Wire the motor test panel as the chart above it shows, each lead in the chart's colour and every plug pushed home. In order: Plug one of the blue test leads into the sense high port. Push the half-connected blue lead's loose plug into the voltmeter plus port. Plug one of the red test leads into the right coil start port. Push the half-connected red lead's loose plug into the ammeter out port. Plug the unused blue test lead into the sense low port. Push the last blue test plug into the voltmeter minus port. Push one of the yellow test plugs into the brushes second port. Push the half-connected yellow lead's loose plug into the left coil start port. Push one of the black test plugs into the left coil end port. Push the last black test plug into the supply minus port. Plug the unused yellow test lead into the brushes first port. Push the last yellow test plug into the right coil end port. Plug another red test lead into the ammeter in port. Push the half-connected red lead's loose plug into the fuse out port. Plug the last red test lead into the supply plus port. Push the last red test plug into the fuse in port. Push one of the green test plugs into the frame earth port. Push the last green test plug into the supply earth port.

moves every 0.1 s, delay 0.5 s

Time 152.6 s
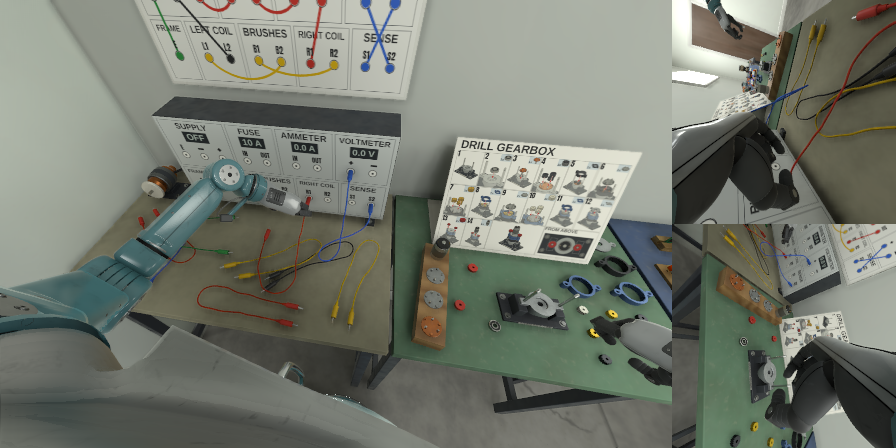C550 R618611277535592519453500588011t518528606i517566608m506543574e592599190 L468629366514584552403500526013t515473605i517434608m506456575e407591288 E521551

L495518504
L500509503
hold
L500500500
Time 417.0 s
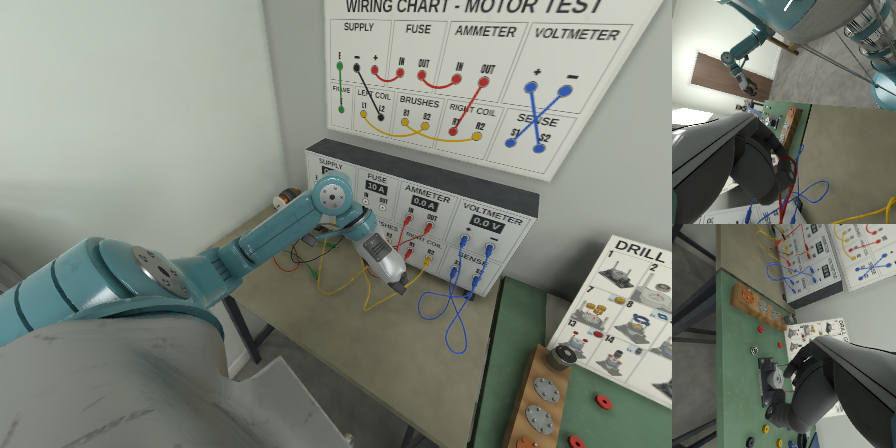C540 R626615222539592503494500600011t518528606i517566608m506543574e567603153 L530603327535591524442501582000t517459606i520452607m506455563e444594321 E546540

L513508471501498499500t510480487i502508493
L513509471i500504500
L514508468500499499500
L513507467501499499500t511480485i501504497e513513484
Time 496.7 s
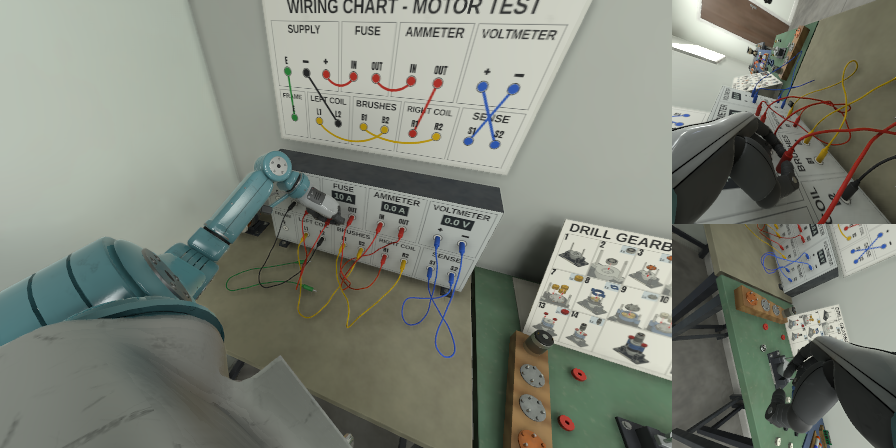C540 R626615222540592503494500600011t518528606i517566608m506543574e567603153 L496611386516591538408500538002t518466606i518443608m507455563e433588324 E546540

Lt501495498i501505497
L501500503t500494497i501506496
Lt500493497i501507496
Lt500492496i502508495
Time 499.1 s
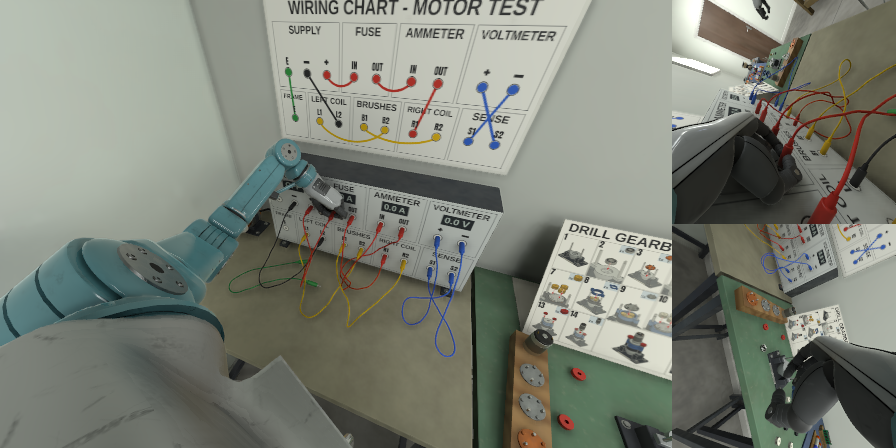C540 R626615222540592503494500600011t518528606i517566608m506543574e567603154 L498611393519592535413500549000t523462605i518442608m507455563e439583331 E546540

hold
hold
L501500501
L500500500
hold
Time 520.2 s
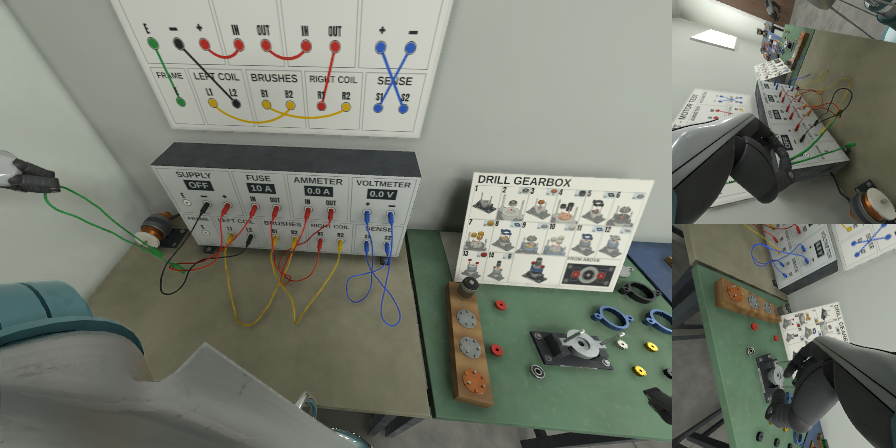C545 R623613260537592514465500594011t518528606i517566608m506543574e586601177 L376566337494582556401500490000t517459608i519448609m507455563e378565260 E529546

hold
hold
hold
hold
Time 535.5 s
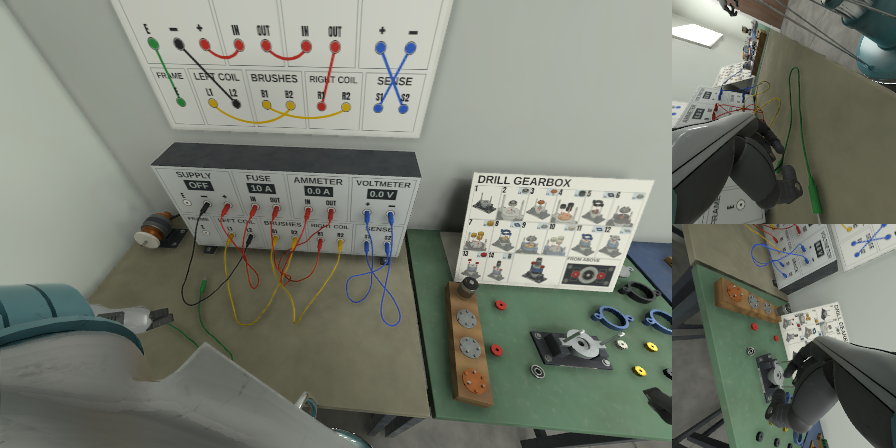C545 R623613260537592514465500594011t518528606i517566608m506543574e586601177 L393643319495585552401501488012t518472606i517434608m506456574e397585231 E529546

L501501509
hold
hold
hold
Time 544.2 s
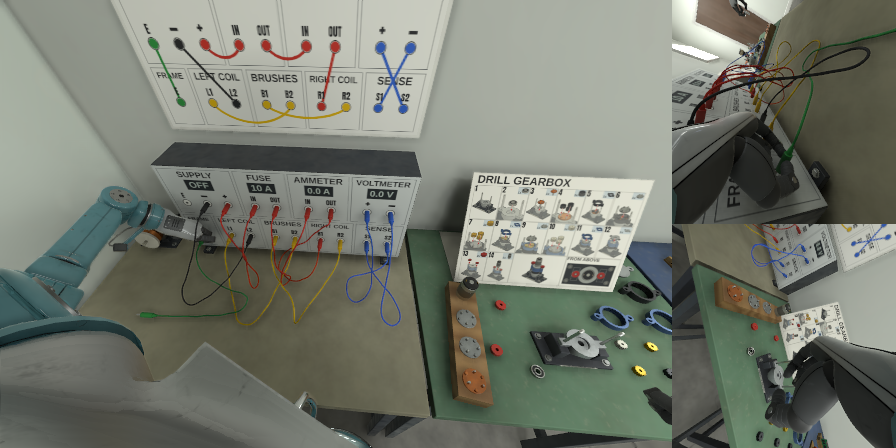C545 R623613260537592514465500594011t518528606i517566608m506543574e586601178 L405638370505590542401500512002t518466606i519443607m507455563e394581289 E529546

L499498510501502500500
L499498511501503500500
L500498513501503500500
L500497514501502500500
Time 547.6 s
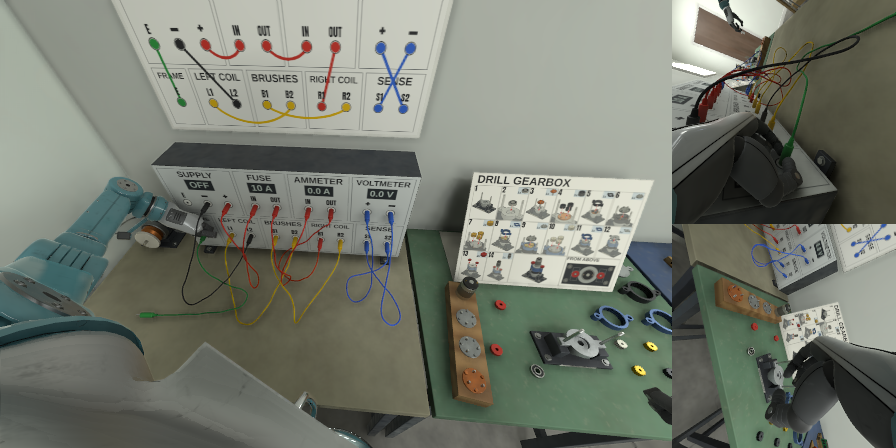C545 R623613260537592514465500594011t518528606i517566608m506543574e586601178 L405637375510590542403500524005t523466605i518437608m506456563e399577300 E529546

L501499508t490506501
L501498508t490505500m499497507
L500496507t490505500m500498505
L500495504t489505500
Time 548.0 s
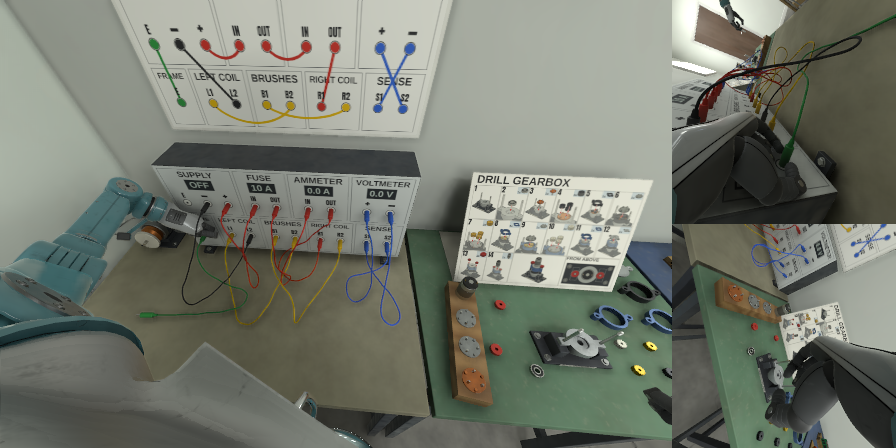C545 R623613260537592514465500594011t518528606i517566608m506543574e586601178 L405637375510590542403500523012t521473606i517434608m507458572e398578300 E529546

L496491499501498500500
L489485491502493500500m500499502
L481481482504487500500t491503500m500499498
L473480475506480499500t498499500m500500497
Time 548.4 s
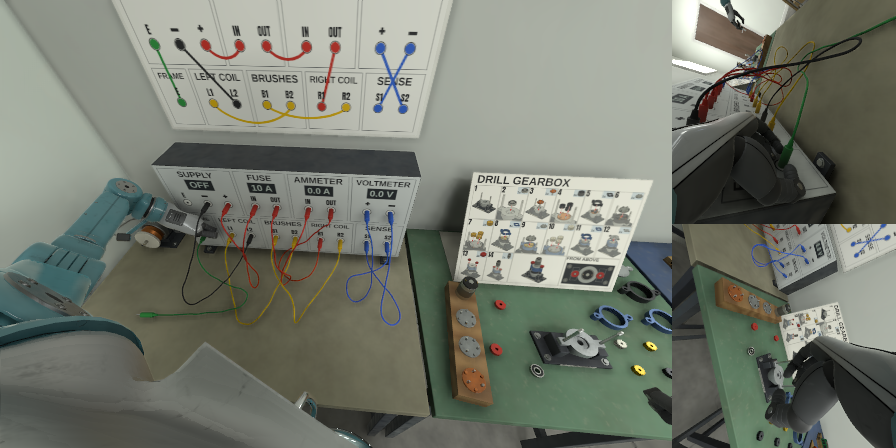C545 R623613260537592514465500594011t518528606i517566608m506543574e586601178 L405637374510590542402500522013t520473606i517434608m506456577e398578299 E529546

L470481471506474499500t506496500m500501497
L473486470505471500500t508495500m500501498
L481494470504469501500m500501498
L489503470502468501500m500501498
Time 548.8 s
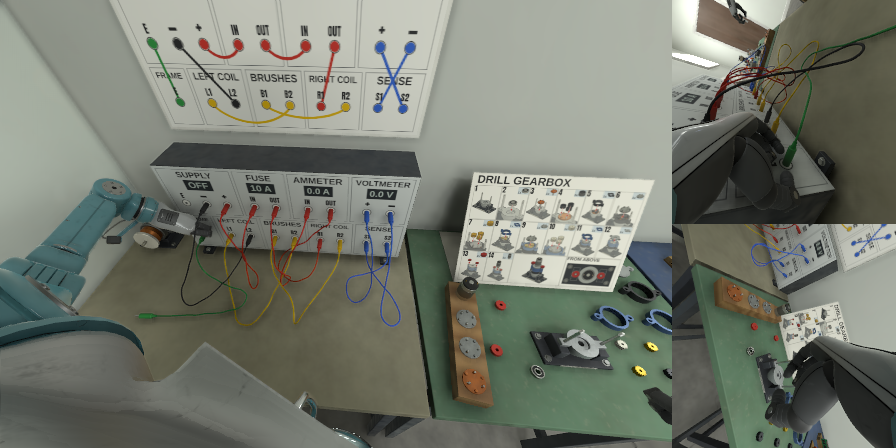C545 R623613260537592514465500594011t518528606i517566608m506543574e586601177 L400632370505589546401500511018t510477606i517434608m506455580e391579287 E529546

L496508470501468500500
L499510470501469499500e522517455
L500510470500469499500e530520461
L501510471500468499500e538523467
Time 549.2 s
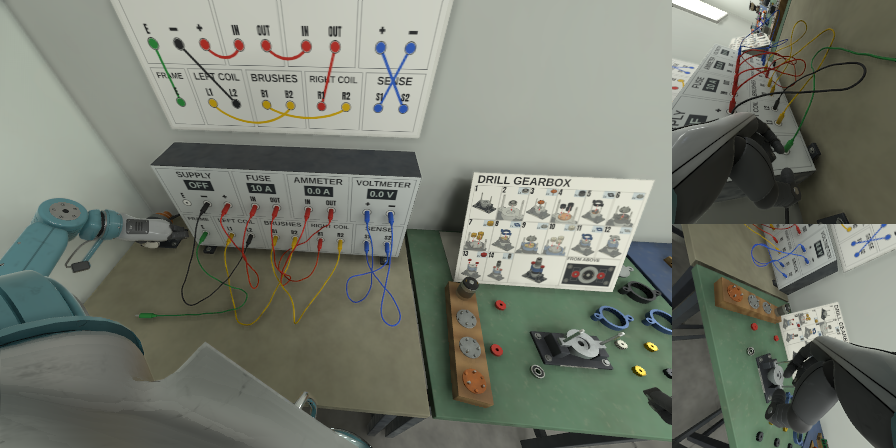C545 R623613260537592514465500594011t518528606i517566608m506543574e586601177 L389626358485585551405500470013t516473606i517434608m506455576e388584261 E529546

L501511471500468500500
L500512470499468500500e542521477
L499512470499468500500e534513479
L499512471500469500500e529508482
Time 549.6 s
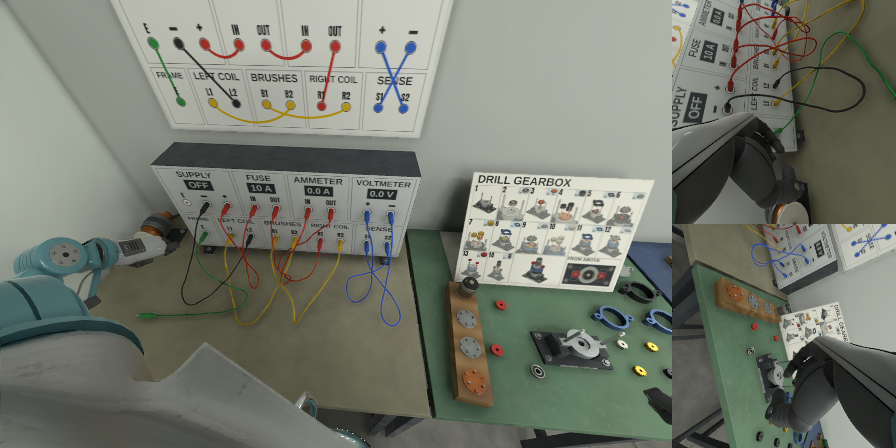C545 R623613260537592514465500594011t518528606i517566608m506543574e586601177 L386630344464585539428501431011t517472606i517434608m506456575e398590241 E529546

L498515475500473500500e525506487
L495519482500480500500e518505493
L494521489500487500500e509502496
L494519495e497498498
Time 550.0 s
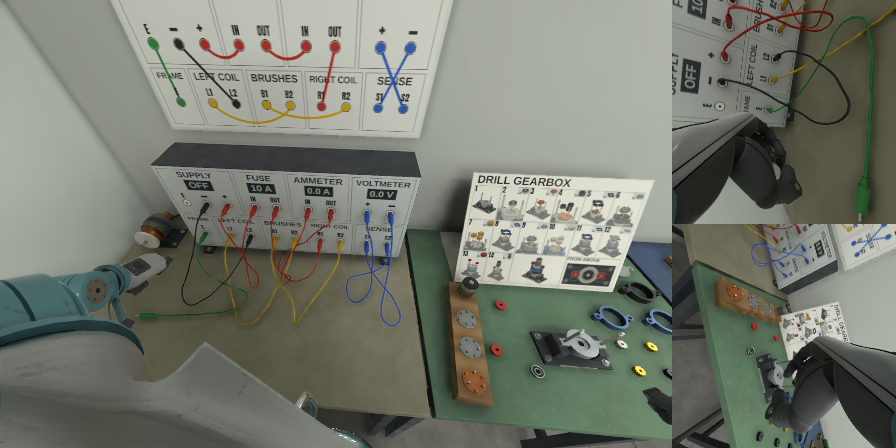C545 R623613260537592514465500594011t518528606i517566608m506543574e586601177 L386634331450585518468501405011t517472606i517434608m506456575e414599231 E529546

L496513498e492495499
L498506500e494497500
L499502500e498499500
L500500500500500500500e499500500
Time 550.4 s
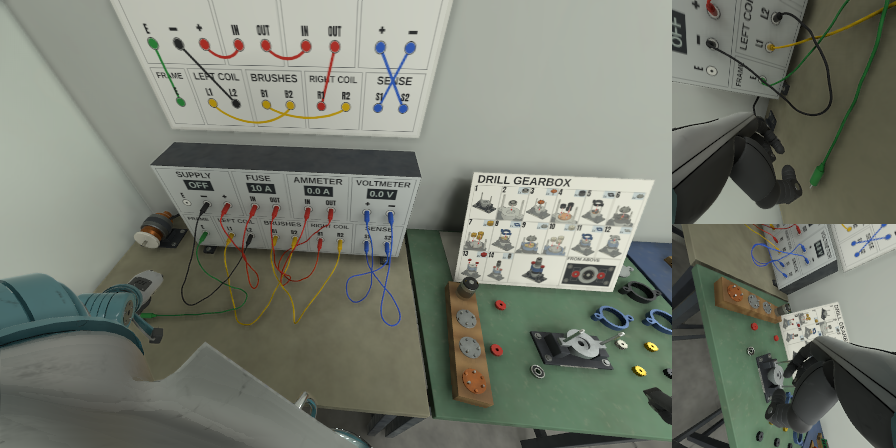C545 R623613260537592514465500594011t518528606i517566608m506543574e586601177 L385642322447585503498502400011t517472606i517434608m506456575e422601227 E529546

hold
hold
hold
hold
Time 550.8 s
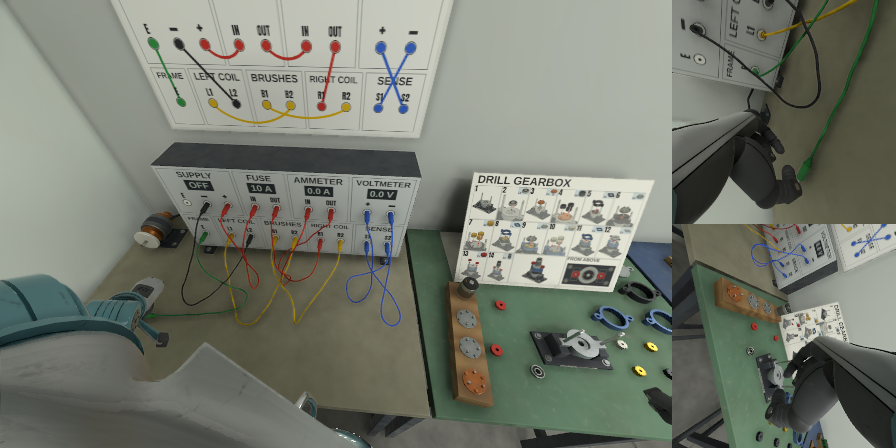C545 R623613260537592514465500594011t518528606i517566608m506543574e586601177 L383645322447585502499502400011t517472606i517434608m506456575e420599226 E529546

L496508498499500500500e493496499
L493515495e488493498
L493517495499500500500e489493499
L495515498e492496501
L497512500e494498502
L498508500e494498502
L499505500e493497501
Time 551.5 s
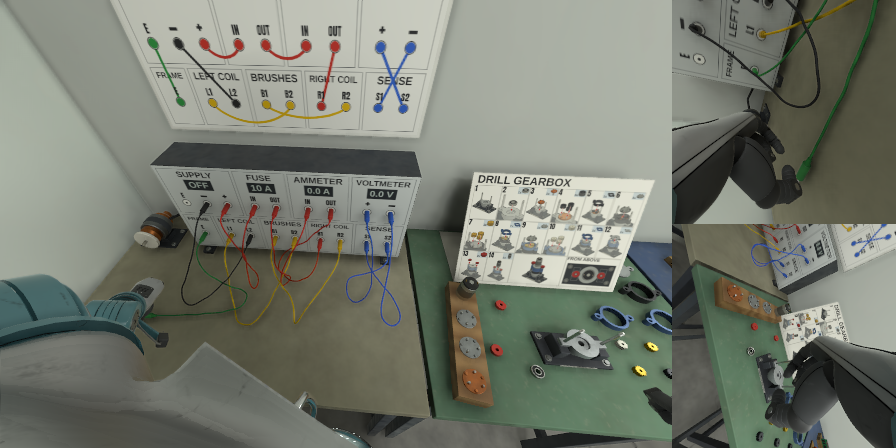C545 R623613260537592514465500594011t518528606i517566608m506543574e586601177 L382647321447585501499501400011t517472606i517434608m506456575e417598226 E529546

L499504500e494497501
Le497498501
hold
hold
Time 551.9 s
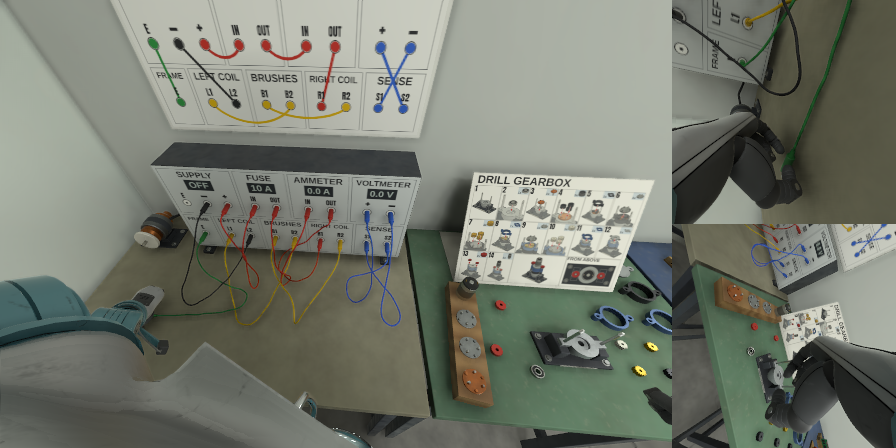C545 R623613260537592514465500594011t518528606i517566608m506543574e586601177 L380653320447585501499500400011t517472606i517434608m506456575e415597226 E529546

Lt501500501i500499501
Lt501498501i500502501
Lt500496501i500504501
hold
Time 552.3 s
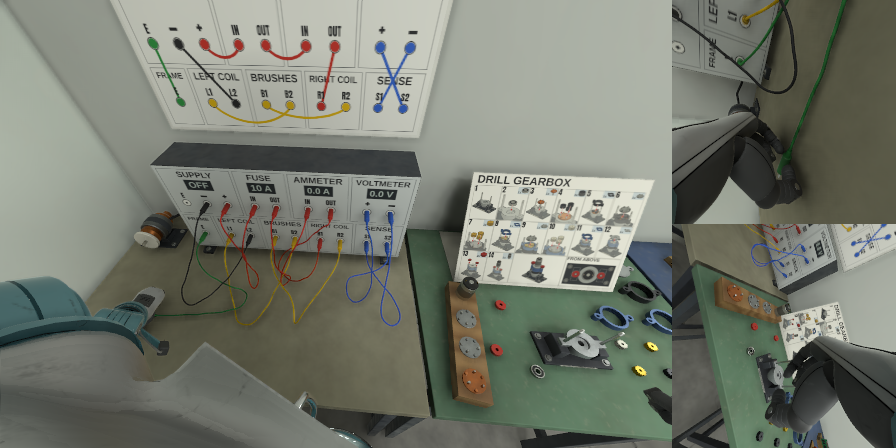C545 R623613260537592514465500594011t518528606i517566608m506543574e586601178 L380654321447585501499501400011t517472606i518435607m506456575e413596227 E529546

Lt501497500i501505500
L500503499t501498500i501505501
Lt501498500
Lt500498500i500504501
Lt500500499i500501499m500500499
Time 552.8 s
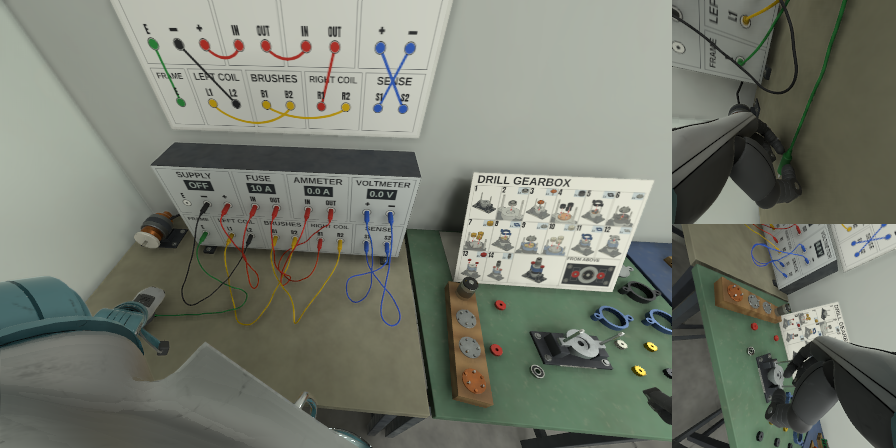C545 R623613260537592514465500594011t518528606i517566608m506543574e586601177 L380654321447585501499501400008t517469606i518437607m506456575e413596227 E529546

Lt501497497i501505497m500500497
Lt501492496i501508496
Lt502491496i502509496m500500497
L500499499t502490496m500500497e496498499
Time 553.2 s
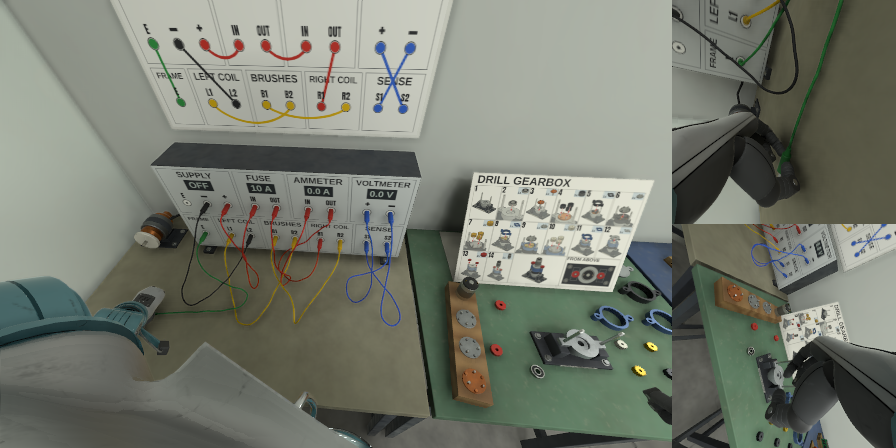C545 R623613260537592514465500594011t518528606i517566608m506543574e586601177 L380654321447585501499501400003t517467607i519441608m506456575e413596227 E529546

L500494499i502510496m500500497e492494499
L502484500t501490495m500500497e491492497
L504472501t500493497i500507497m500500497
L507460503500501500500t500496498i499504498m500500497
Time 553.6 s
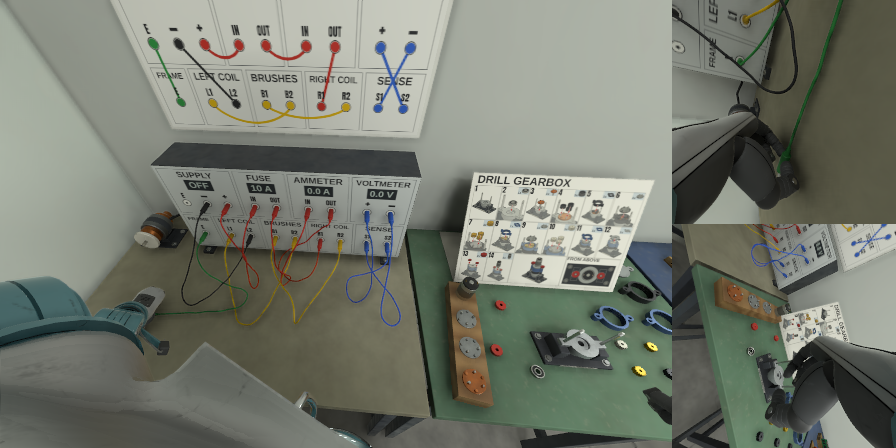C545 R623613260537592514465500594011t518528606i517566608m506543574e586601177 L380654321447585501499501400002t517466606i518442607m507456572e413596227 E529546

L510452507500503500500i500504498m500500497
L511450515500505500500t501495497i501505497m500500497
L513451523499508499500t501494497i501506497
L517456533499512499500t501495497i501505497m500499498
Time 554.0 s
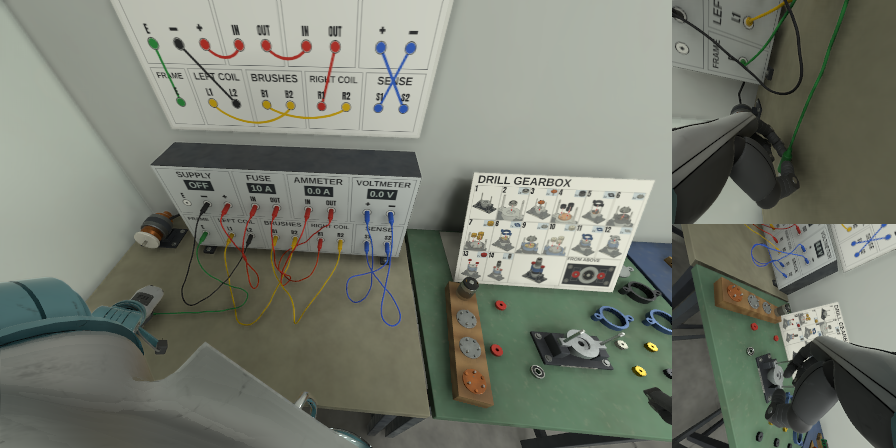C545 R623613260537592514465500594011t518528606i517566608m506543574e586601177 L381649320447585501499500400002t518466606i520443608m507456568e410593225 E529546

L520463541500514499500i501504498
L522468546500516499500
L523472547499517498500
L520476541500520498500t500496498
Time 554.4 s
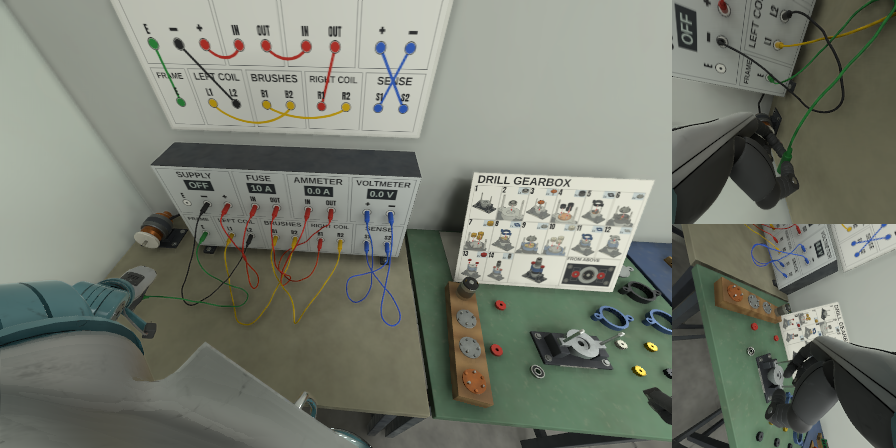C545 R623613260537592514465500594011t518528606i517566608m506543574e586601178 L385629325448585504494500400002t518466606i518443608m507456564e400587229 E529546

L515482531500523499500
L509490517500527499500t500495497i501506497
L504496507500530499500t501493497
L501499502500531499500t501492496i501508496e492485497
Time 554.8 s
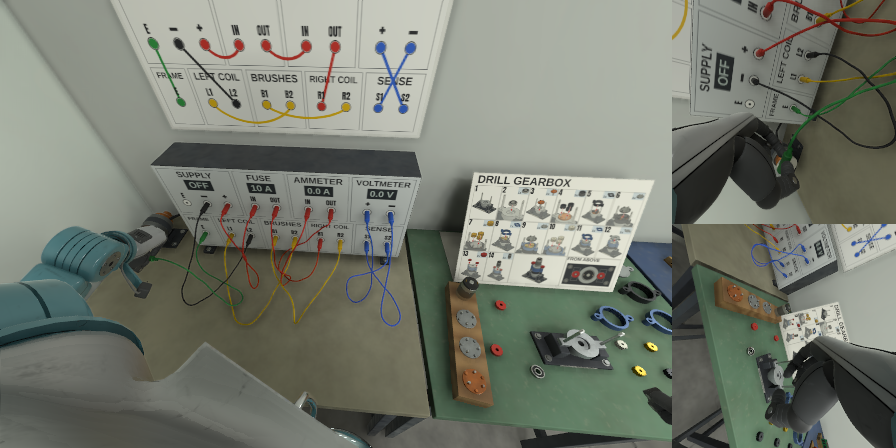C545 R623613260537592514465500594011t518528606i517566608m506543574e586601177 L394614343451586514472499404002t518466606i519443608m507455563e388582248 E529546

L500500501500532500500t501491496e499498501
L501500500500532500500t501490495i502510495
L501500500500532500500i502510494
L501500499500533500500
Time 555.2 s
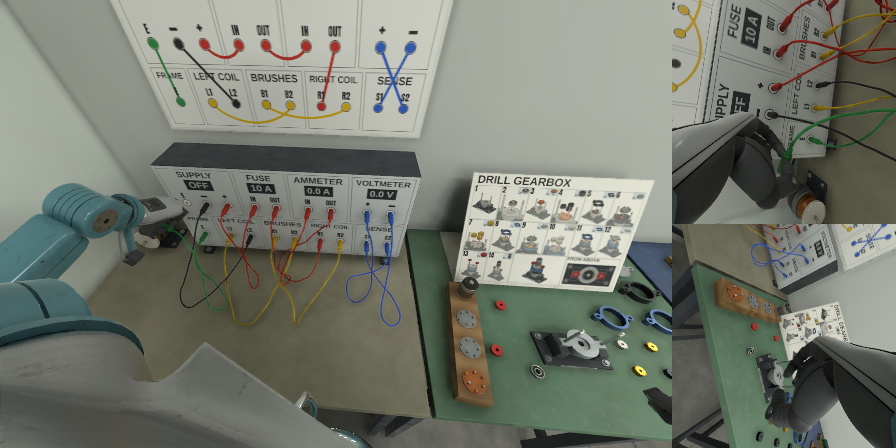C545 R623613260537592514465500594011t518528606i517566608m506543574e586601177 L400608355460587529440499420002t518466606i519443608m507455563e381572255 E529546

L501499501501532499500
L501500505500528499500
L501501510500523500500
L502501517500515500500t501493496i502507496
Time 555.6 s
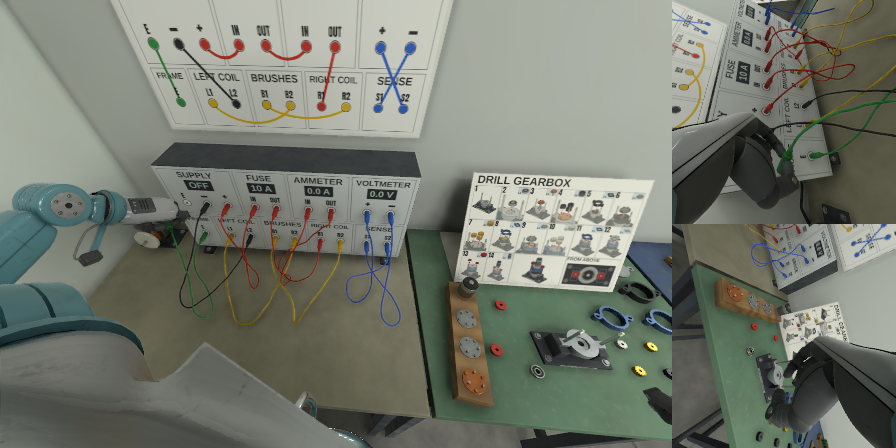C545 R623613260537592514465500594011t518528606i517566608m506543574e586601177 L401608356477587544411499455002t518466606i519443608m507455563e380570257 E529546

L502502522500507500500t500496498i501504498
L502502520500502501500
L501501514
L501500506
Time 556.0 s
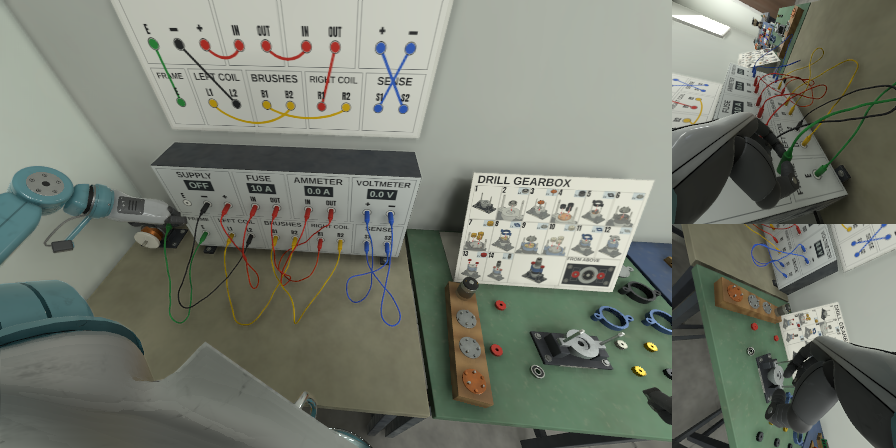C545 R623613260537592514465500594011t518528606i517566608m506543574e586601177 L402608357499587549400500497002t518466606i518443608m507455563e380568268 E529546

L500500502500500500500
L500500500
hold
hold
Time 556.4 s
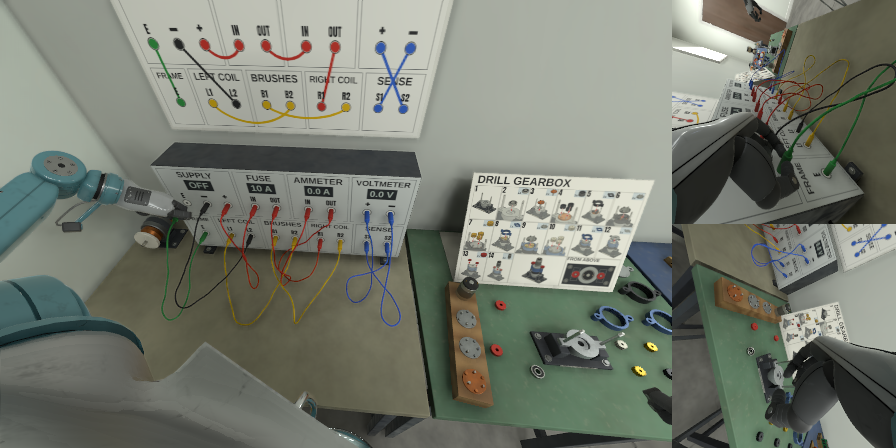C545 R623613260537592514465500594011t518528606i517566608m506543574e586601177 L403608365503587549400500507002t518466606i519443608m507455563e380565277 E529546

hold
hold
L500500501499501500500
L500500502498502500500
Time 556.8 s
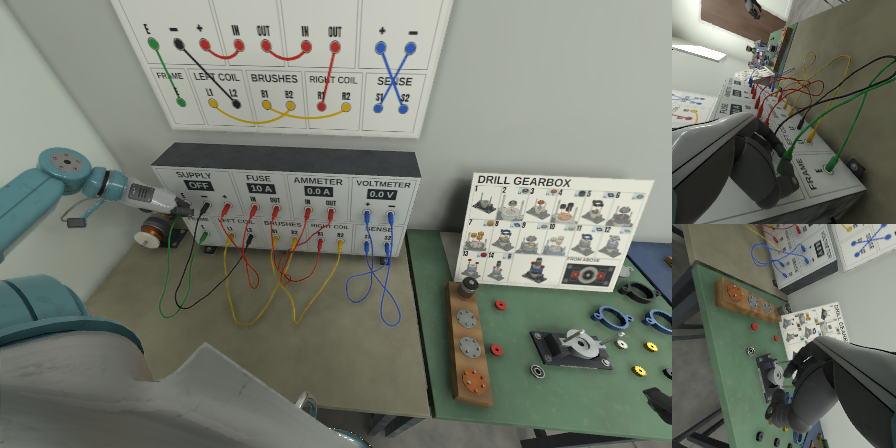C545 R623613260537592514465500594011t518528606i517566608m506543574e586601177 L403608366503587549400500507002t517466606i519443608m507455563e380565278 E529546

L500499504497502500500
L500499504497502500500
L500500504
L500500505499501500500
L501500506
L501500506
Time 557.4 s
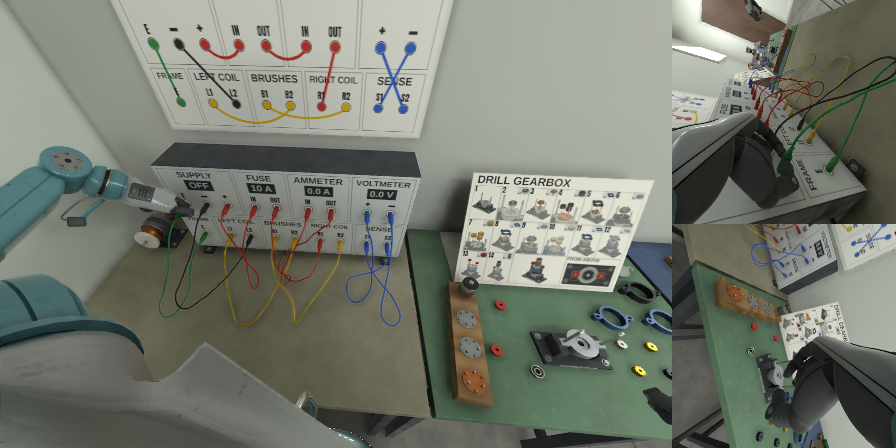C545 R623613260537592514465500594011t518528606i517566608m506543574e586601177 L403608367504588548400500509002t517466606i519443608m507455563e381564280 E529546

L500500505
L500500504i501505497
Lt500494497i501506496
Lt500493497i501507496
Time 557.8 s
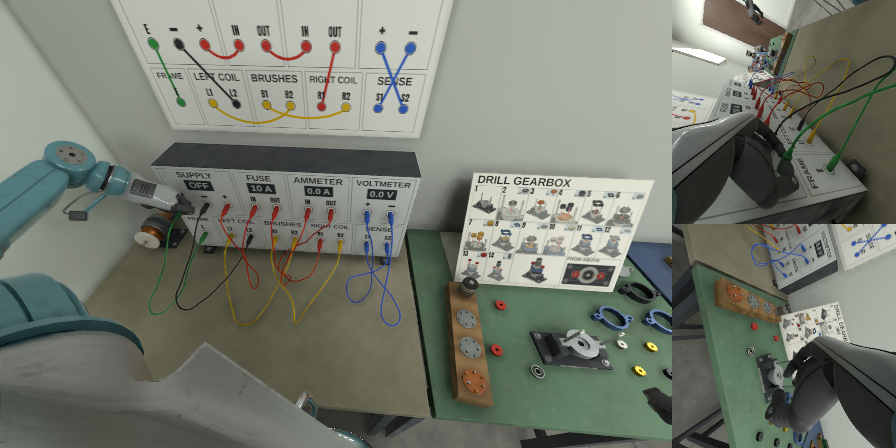C545 R623613260537592514465500594011t518528606i517566608m506543574e586601177 L403608369505589545401500511002t517466606i519443608m507455563e381562284 E529546

Lt500492496i501508495
Lt501490495i502510494
L500500502t502483490i504516489m500500501
L500499505500502500500t503475483i505523482
